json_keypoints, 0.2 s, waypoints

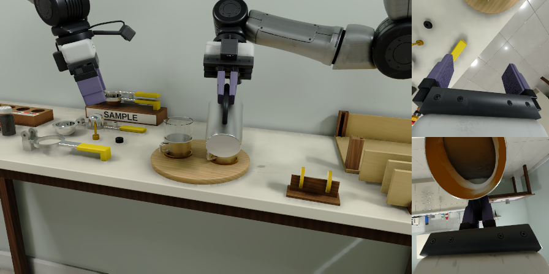R 40 -13 190, -65 -12 -75, 18 -98 0, 10. L 19 254 175, 13 -23 -97, -86 -51 0, 94. Base. Camera -586 -129 331, 91 22 -34, 25 -97 4
{"right": {"points": [118.4, 1.1, 279.6, 37.4, 1.7, 189.8, 42.7, -27.6, 189.7]}, "left": {"points": [3.8, 281.8, 290.8, -29.6, 225.6, 175.2, 68.4, 283.3, 174.7]}, "base": [0.0, 0.0, 0.000]}

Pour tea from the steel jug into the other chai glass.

{"right": {"points": [91.9, -3.7, 283.2, 26.7, -5.4, 181.9, 30.4, -25.0, 181.9]}, "left": {"points": [3.6, 281.7, 290.9, -29.8, 225.5, 175.3, 68.1, 283.2, 174.8]}}
